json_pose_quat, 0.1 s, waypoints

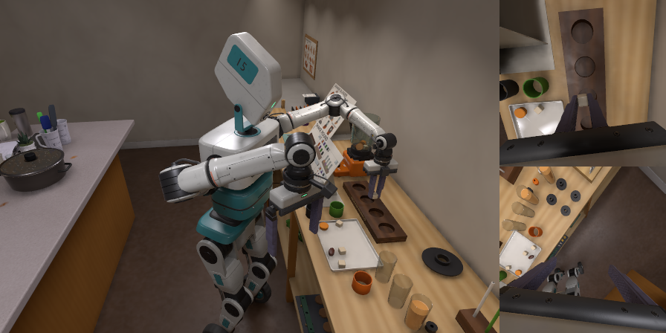R 430 -359 361, 0 0 -100, -42 -91 0, 128. L 527 306 114, 0 -1 -100, 77 64 0, 24. Base. Camera 651 -913 932, -46 73 -51, 85 52 -2
{"right": {"position": [0.430, -0.359, 0.361], "rotation": [0.002, 0.977, -0.215, 0.001], "gripper": 0.128}, "left": {"position": [0.527, 0.306, 0.114], "rotation": [0.003, 0.425, 0.905, -0.001], "gripper": 0.024}, "base": [0.000, 0.000, 0.000]}

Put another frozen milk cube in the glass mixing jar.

{"right": {"position": [0.430, -0.360, 0.361], "rotation": [-0.002, 0.977, -0.215, 0.001]}, "left": {"position": [0.518, 0.372, 0.152], "rotation": [0.002, 0.428, 0.904, 0.001], "gripper": 0.021}}
